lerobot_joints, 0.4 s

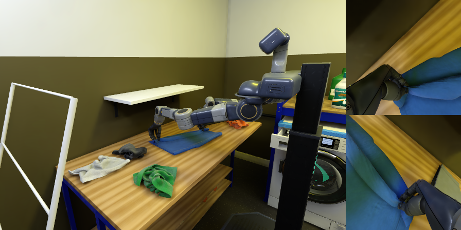R joints 36 66 -80 82 48 -81 49, 556 -163 832, -26 3 -97, 96 -10 -26, 0, tips 16 39 125, 21 53 127, 7 54 126, -13 47 122, -28 49 110. L joints 18 77 -81 36 69 -58 14, 706 181 831, -18 1 -98, -98 10 18, 0, tips 14 -41 125, 22 -54 127, 3 -53 125, -13 -47 121, -28 -49 109. Torso joints 532. Base. Camera -182 1013 1354, 64 -72 -28, -75 -66 -3
{"right_j1.pos": 36.3, "right_j2.pos": 65.6, "right_j3.pos": -80.1, "right_j4.pos": 82.1, "right_j5.pos": 47.9, "right_j6.pos": -80.7, "right_j7.pos": 48.9, "right_grip.pos": 0, "right_thumb_x.pos": 15.9, "right_thumb_y.pos": 39.1, "right_thumb_z.pos": 125.3, "right_index_x.pos": 21.3, "right_index_y.pos": 53.4, "right_index_z.pos": 126.5, "right_middle_x.pos": 6.5, "right_middle_y.pos": 54.0, "right_middle_z.pos": 125.8, "right_ring_x.pos": -12.6, "right_ring_y.pos": 47.2, "right_ring_z.pos": 121.7, "right_little_x.pos": -28.1, "right_little_y.pos": 49.2, "right_little_z.pos": 109.7, "left_j1.pos": 17.8, "left_j2.pos": 76.8, "left_j3.pos": -81.3, "left_j4.pos": 36.2, "left_j5.pos": 69.3, "left_j6.pos": -57.9, "left_j7.pos": 14.3, "left_grip.pos": 0, "left_thumb_x.pos": 14.3, "left_thumb_y.pos": -41.1, "left_thumb_z.pos": 124.7, "left_index_x.pos": 22.1, "left_index_y.pos": -53.6, "left_index_z.pos": 126.6, "left_middle_x.pos": 2.9, "left_middle_y.pos": -52.9, "left_middle_z.pos": 124.9, "left_ring_x.pos": -12.6, "left_ring_y.pos": -47.1, "left_ring_z.pos": 121.4, "left_little_x.pos": -28.0, "left_little_y.pos": -49.1, "left_little_z.pos": 108.7, "t1.pos": 532.4, "forward.pos": 0.0, "left.pos": 0.0, "turn_left.pos": 0.0}

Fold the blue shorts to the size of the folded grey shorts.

{"right_j1.pos": 36.3, "right_j2.pos": 65.6, "right_j3.pos": -80.1, "right_j4.pos": 82.1, "right_j5.pos": 47.9, "right_j6.pos": -80.7, "right_j7.pos": 48.9, "right_grip.pos": 5, "right_thumb_x.pos": 15.7, "right_thumb_y.pos": 32.1, "right_thumb_z.pos": 123.3, "right_index_x.pos": 20.5, "right_index_y.pos": 65.3, "right_index_z.pos": 125.5, "right_middle_x.pos": 4.3, "right_middle_y.pos": 67.0, "right_middle_z.pos": 124.7, "right_ring_x.pos": -13.6, "right_ring_y.pos": 66.6, "right_ring_z.pos": 122.6, "right_little_x.pos": -30.0, "right_little_y.pos": 69.3, "right_little_z.pos": 110.7, "left_j1.pos": 17.8, "left_j2.pos": 76.8, "left_j3.pos": -81.3, "left_j4.pos": 36.1, "left_j5.pos": 69.2, "left_j6.pos": -57.9, "left_j7.pos": 14.2, "left_grip.pos": 5, "left_thumb_x.pos": 15.4, "left_thumb_y.pos": -32.1, "left_thumb_z.pos": 123.7, "left_index_x.pos": 21.2, "left_index_y.pos": -64.6, "left_index_z.pos": 125.6, "left_middle_x.pos": 4.4, "left_middle_y.pos": -67.1, "left_middle_z.pos": 125.0, "left_ring_x.pos": -13.6, "left_ring_y.pos": -67.5, "left_ring_z.pos": 122.6, "left_little_x.pos": -29.1, "left_little_y.pos": -68.5, "left_little_z.pos": 110.1, "t1.pos": 532.4, "forward.pos": -0.2, "left.pos": 0.0, "turn_left.pos": 0.0}
